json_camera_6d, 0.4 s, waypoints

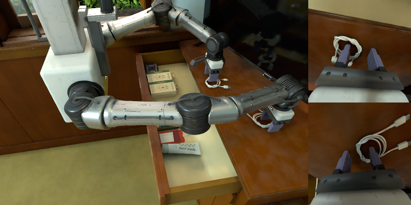R 442 77 816, 3 69 72, -13 -71 69, 48. L 272 -131 1025, 3 69 72, -13 -71 69, 48. Base. Camera 802, -3 -69 -72
{"right": {"position": [0.442, 0.077, 0.816], "rotation": [-0.991, 0.114, -0.068, -0.129, -0.711, 0.691], "gripper": 0.048}, "left": {"position": [0.272, -0.131, 1.025], "rotation": [-0.991, 0.114, -0.068, -0.130, -0.711, 0.691], "gripper": 0.048}, "base": [0.000, 0.000, 0.000]}

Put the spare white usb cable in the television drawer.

{"right": {"position": [0.442, 0.088, 0.827], "rotation": [-0.991, 0.115, -0.067, -0.130, -0.711, 0.691], "gripper": 0.048}, "left": {"position": [0.272, -0.120, 1.036], "rotation": [-0.991, 0.114, -0.067, -0.129, -0.711, 0.691], "gripper": 0.048}, "base": [0.000, 0.000, 0.000]}
